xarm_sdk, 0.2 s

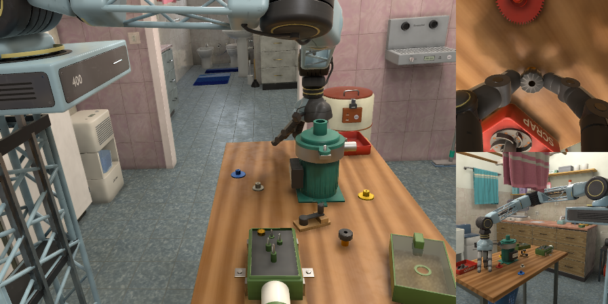R 654 383 34, 0 0 -100, -75 66 0, 24, tips 0 -25 176, 30 122 159, 0 22 179, -30 126 155. Base. Camera 486 -658 488, -8 92 -39, 100 6 -7
arm.set_servo_cartesian([654.4, 383.0, 33.7, 179.9, 0.0, -131.1])
arm.set_gripper_position(132)
arm.move_thumb(0.0, -25.0, 176.4)
arm.move_index(30.3, 122.3, 159.1)
arm.move_middle(0.0, 22.1, 179.0)
arm.move_ring(-30.3, 126.4, 155.2)
base.move(0.0, 0.0, 0.0)

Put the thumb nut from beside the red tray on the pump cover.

arm.set_servo_cartesian([654.3, 383.1, 33.3, 179.9, 0.0, -131.1])
arm.set_gripper_position(45)
arm.move_thumb(0.0, -15.0, 175.4)
arm.move_index(30.3, 125.6, 155.9)
arm.move_middle(0.0, 8.1, 176.0)
arm.move_ring(-30.3, 126.5, 155.0)
